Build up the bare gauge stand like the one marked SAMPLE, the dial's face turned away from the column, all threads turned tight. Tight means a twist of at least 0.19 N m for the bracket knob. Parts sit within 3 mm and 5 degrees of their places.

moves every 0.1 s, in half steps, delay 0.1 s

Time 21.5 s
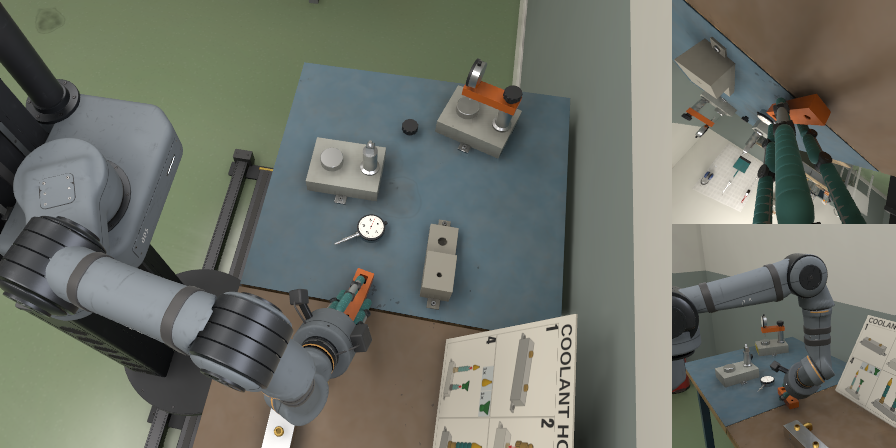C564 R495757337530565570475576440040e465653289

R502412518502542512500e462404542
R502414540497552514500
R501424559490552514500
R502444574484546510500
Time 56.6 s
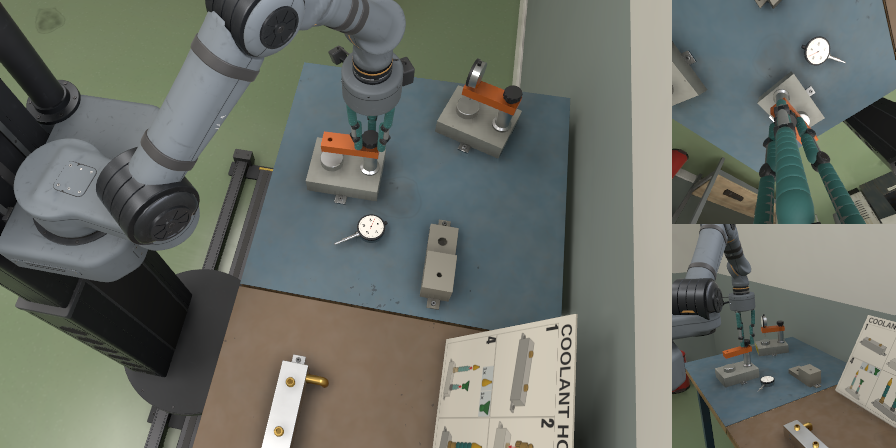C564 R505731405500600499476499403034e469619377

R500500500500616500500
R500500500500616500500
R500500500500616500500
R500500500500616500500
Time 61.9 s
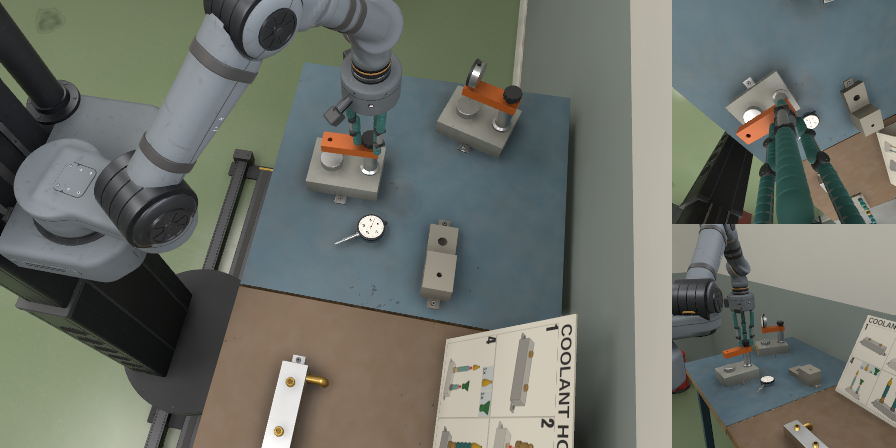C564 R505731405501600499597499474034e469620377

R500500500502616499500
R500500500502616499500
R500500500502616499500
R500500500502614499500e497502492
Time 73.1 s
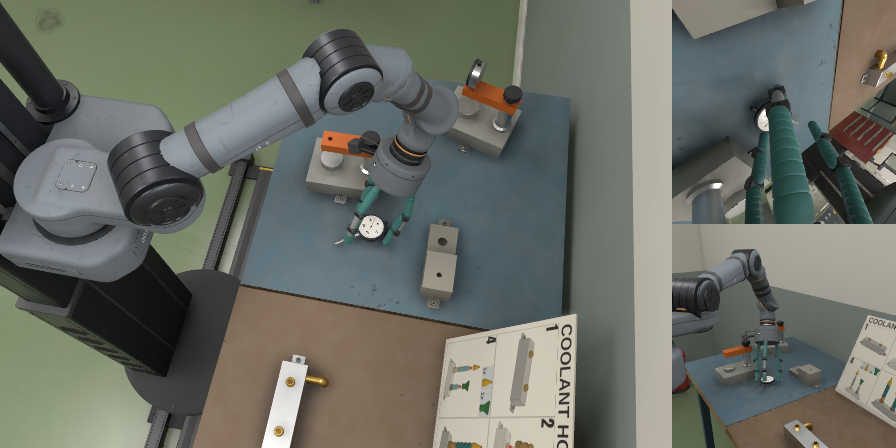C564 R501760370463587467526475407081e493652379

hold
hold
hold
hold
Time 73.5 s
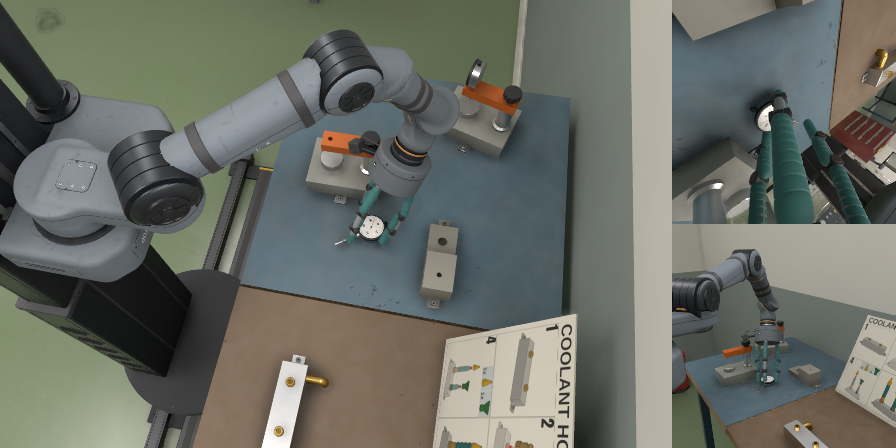C564 R501760370462587467525475406066e493652379

R500476500
R500450500499500496500
R500426500493504481500e462422495
R499412503489510464500e436402494
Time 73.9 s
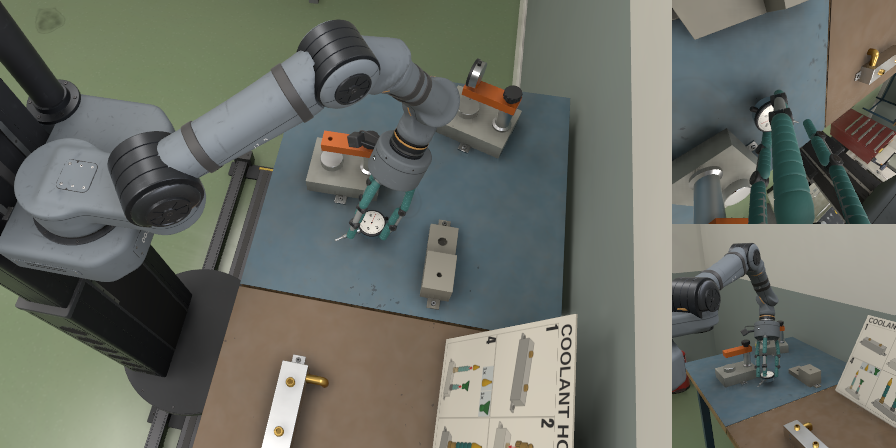C564 R501753370465588466524473407065e492647378

R495412510486514452500e416398499
R490418519487514447500
R487430528490516444500
R483440534493518441500
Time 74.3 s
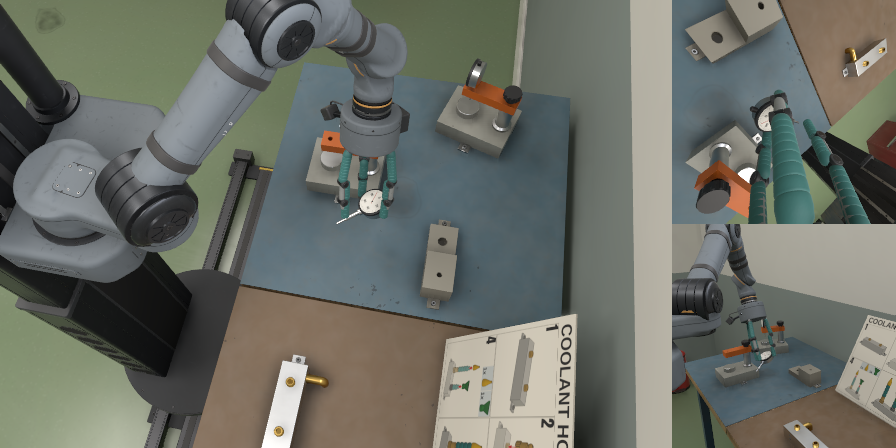C564 R500734373497592460501460408065e474625378

R477448541498516441500
R472456546501516440500
R470464552505516438500
R467470555509514439500
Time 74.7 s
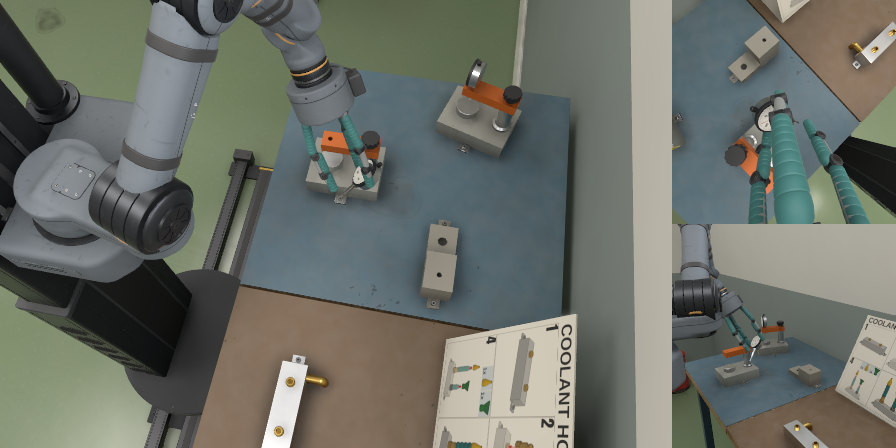C564 R495724382534584457473466410065e454615382

R466474557514510439500
R463476561516508441500
R460478564517508443500
R457480569519506446500
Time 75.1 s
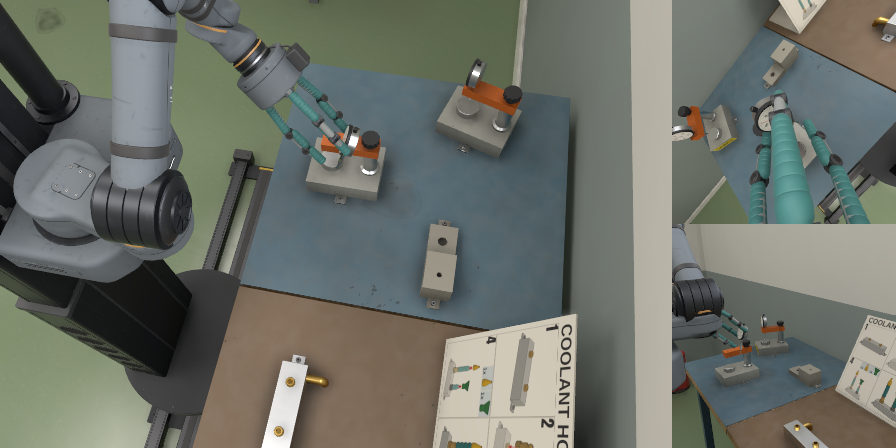C564 R488718395566565462456492410065e436618392

R461492563515502458500
R467504548509500473500
R482510526506500487500
R496510508
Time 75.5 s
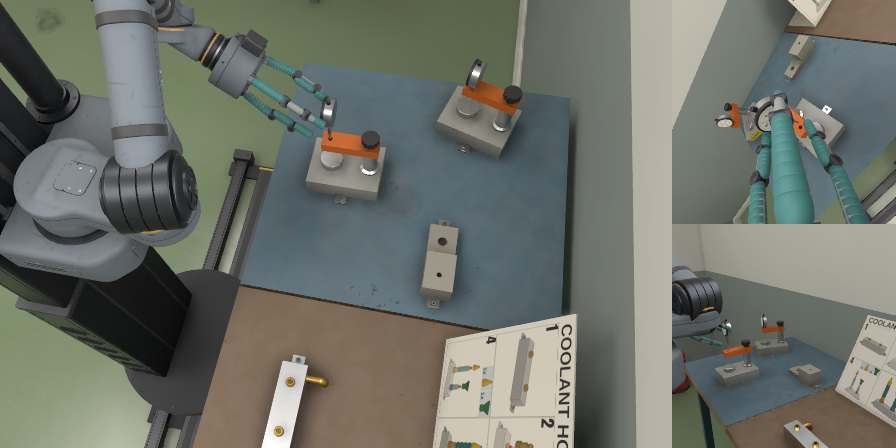C564 R480716408581547466455513411065e423629405

R502506499
hold
hold
hold
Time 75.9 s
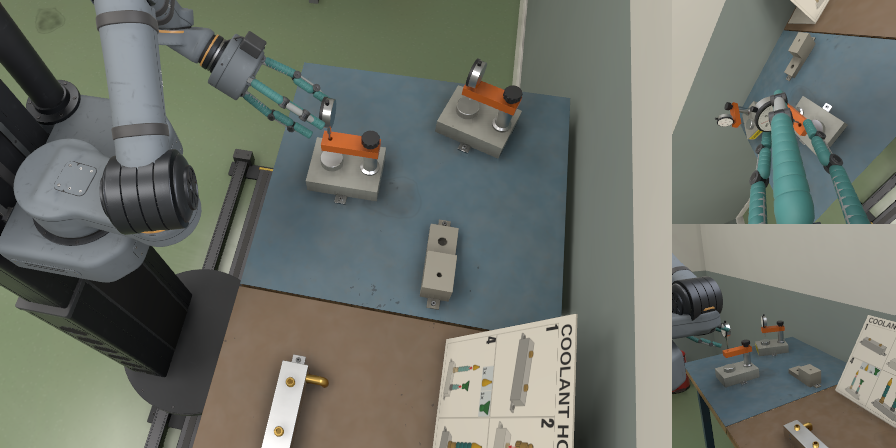C564 R480718408581547466455514412065e422630406

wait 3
R498502501
R500504504
R502506506497500499500
R502506506
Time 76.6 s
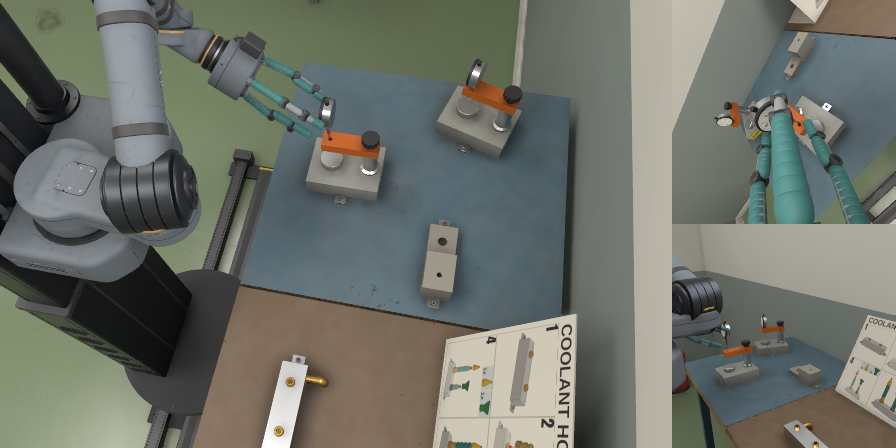C564 R480718409581547466455514412065e422631407

R500506504
R499508503
R500510500
R500510500
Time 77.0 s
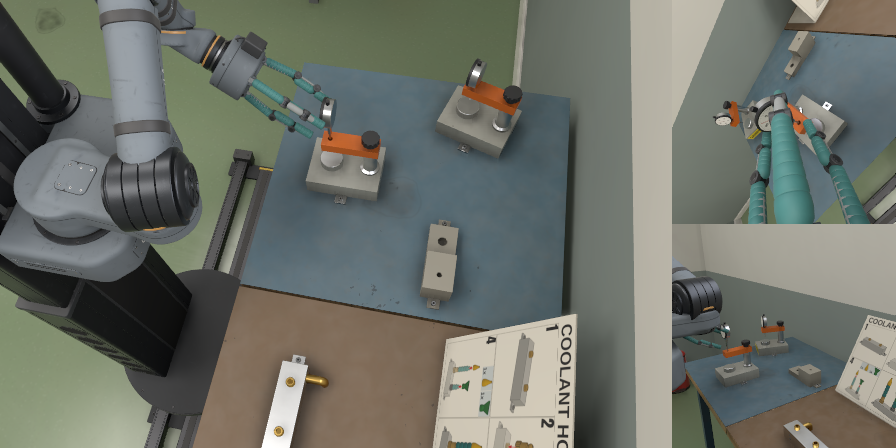C564 R480720410581547466455513412065e422633408

R500510500
R500510500
R500512500
R500512500
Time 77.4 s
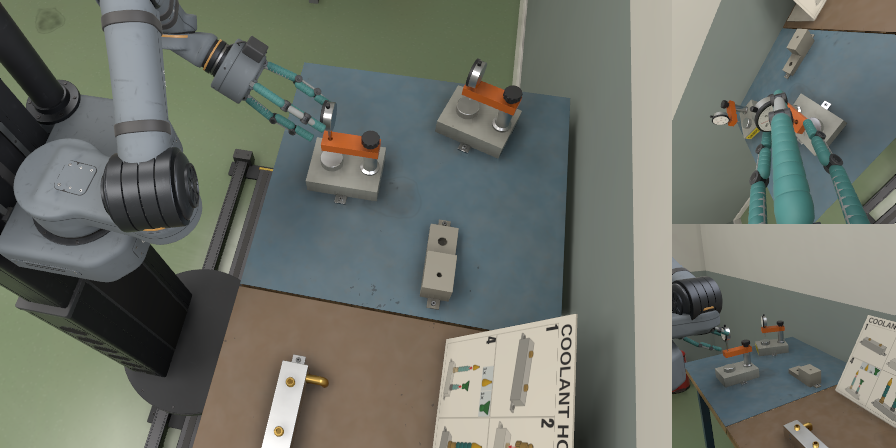C564 R480722410581547466455513412065e422635409

R500510500
R500510500
R499510498
R499510498
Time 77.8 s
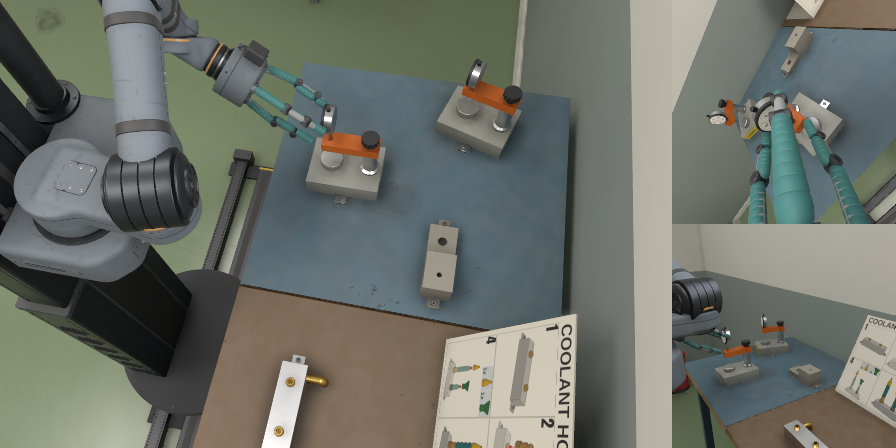C564 R480725410581547466455513412065e422637410

R500510500
R500510500
R500512500
R500512500
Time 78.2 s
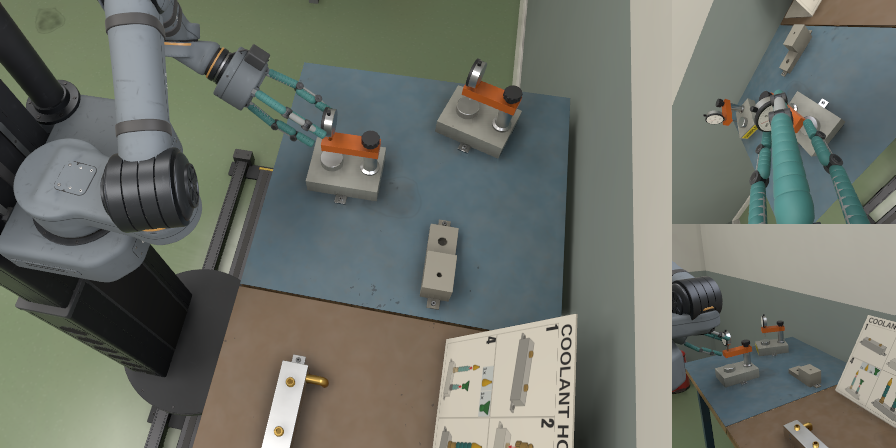C564 R480727409581547466455513412065e422639411

R500510500
R500510500
R500510500
R499510498
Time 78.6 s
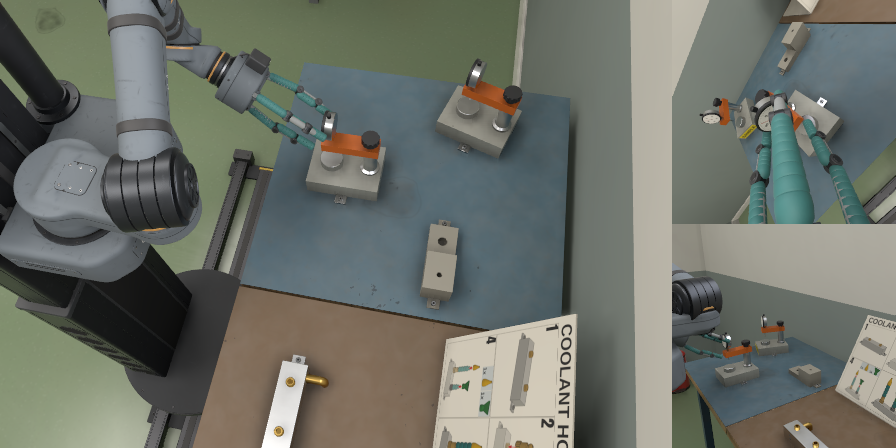C564 R480730410581547466455513412065e422641412

R499510498
R500512500
R500508500
R500506500
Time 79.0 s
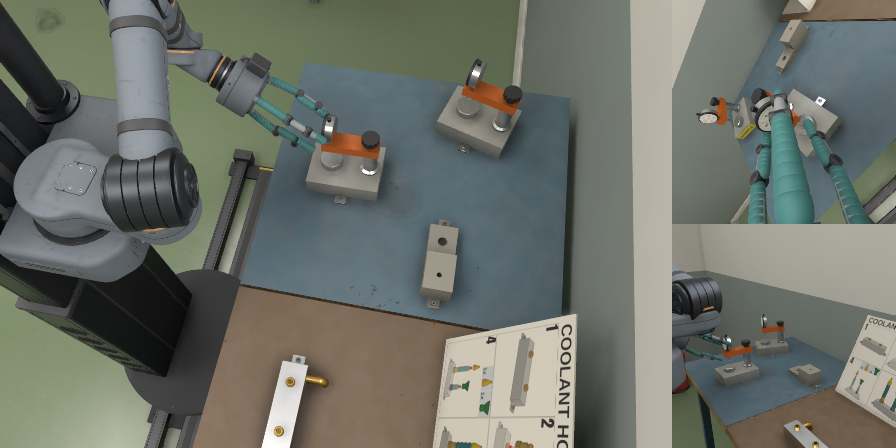C564 R480732409582546466455513412065e421643413

hold
R500500500500500500500
hold
hold
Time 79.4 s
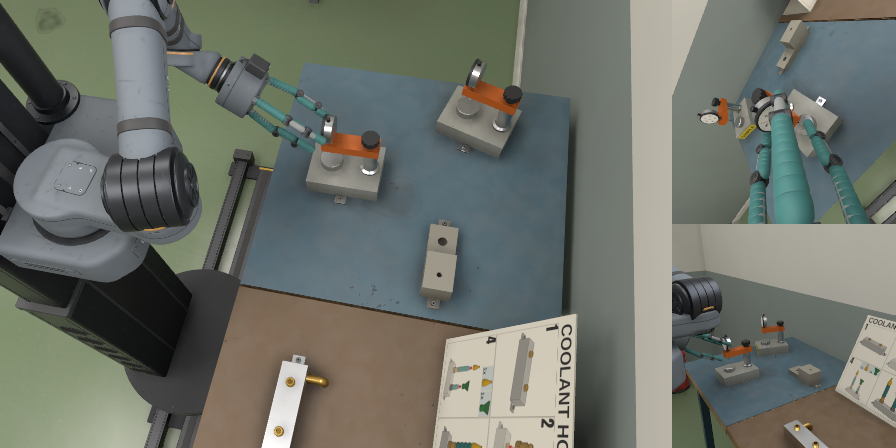C564 R480732409582546466455514412065e421644413

hold
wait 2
R502502499499500503513
hold
hold
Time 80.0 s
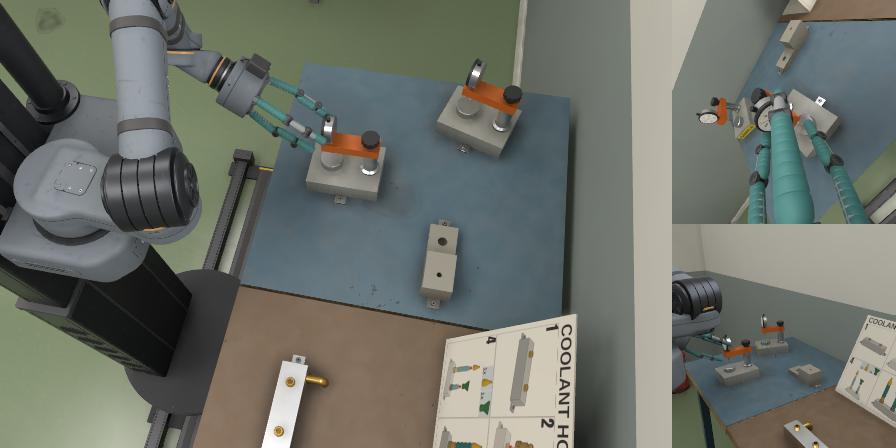C564 R480732409582546465455513411070e421643413

hold
R499500503500500500504
hold
R500500500
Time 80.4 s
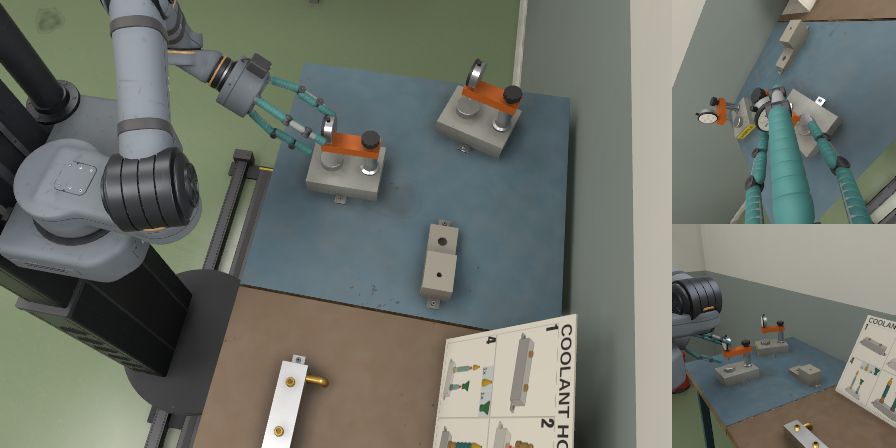C564 R480732410582546465455513411083e421643413

hold
hold
R485492506500500500505
R469480514500500500514
R454464519
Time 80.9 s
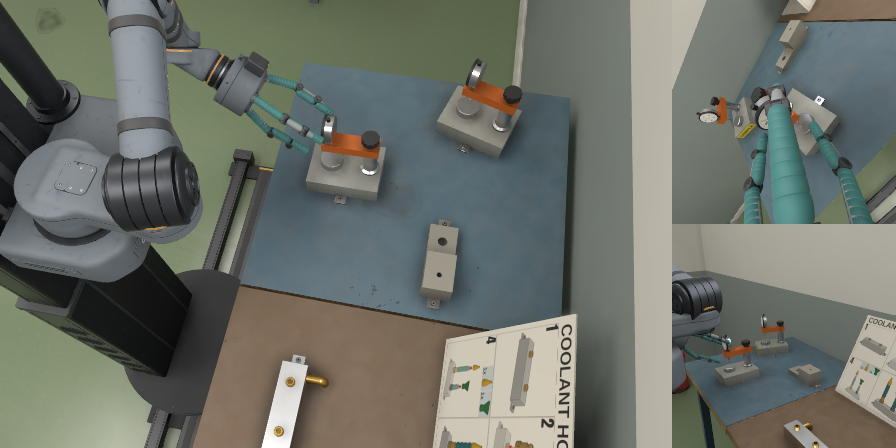C564 R478731410582547466455513411089e421643413

R450450521500500500514
R459436515
R470428511500502500513
R481434507
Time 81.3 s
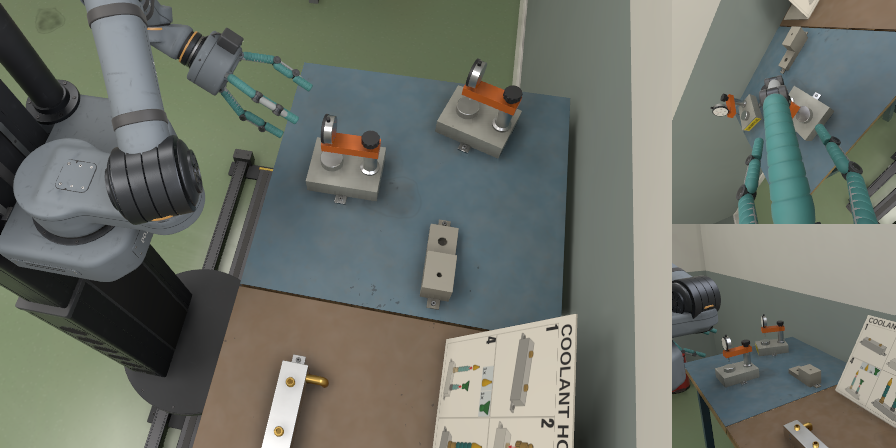C564 R469719414581547466456513411109e415634412

R487448505
R494470502
R498486501
hold
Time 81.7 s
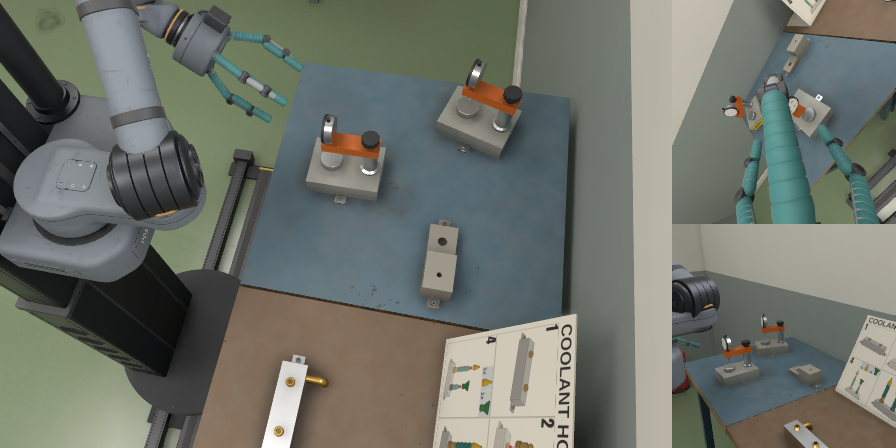C564 R466709415581547466455513412113e414626408

hold
hold
hold
hold
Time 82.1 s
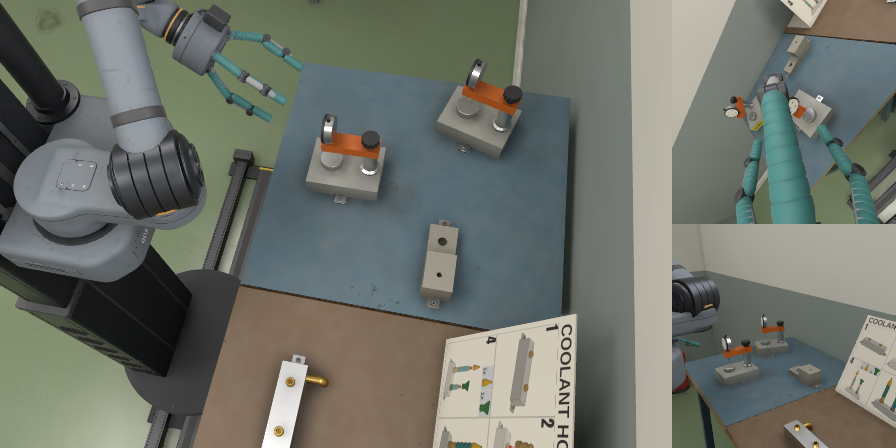C564 R466709415581547465455513412113e414626408

hold
hold
hold
hold
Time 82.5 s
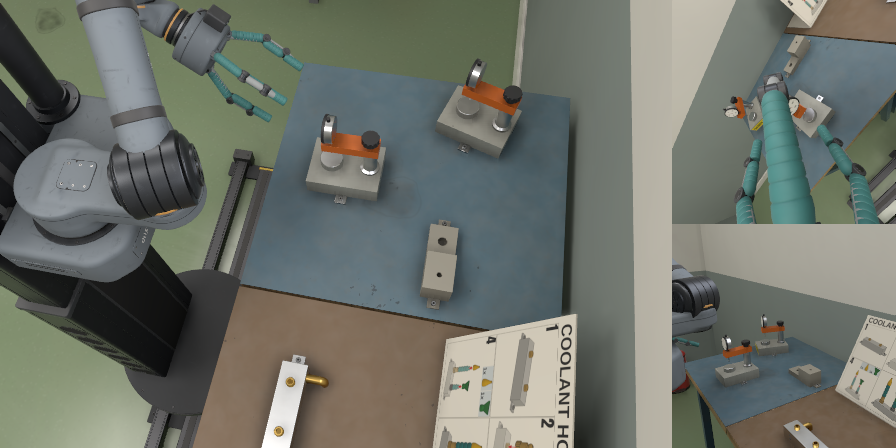C564 R466709415581547465455513412113e414626408

hold
hold
hold
hold
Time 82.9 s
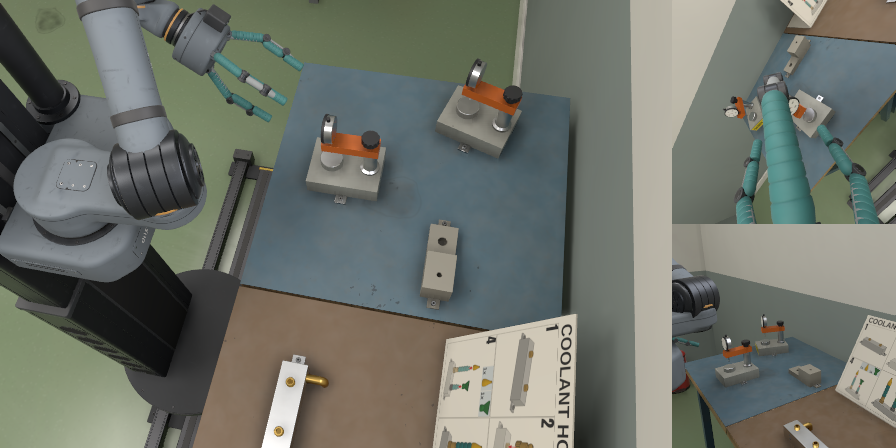C564 R466709415581547465455513412113e414626408

done
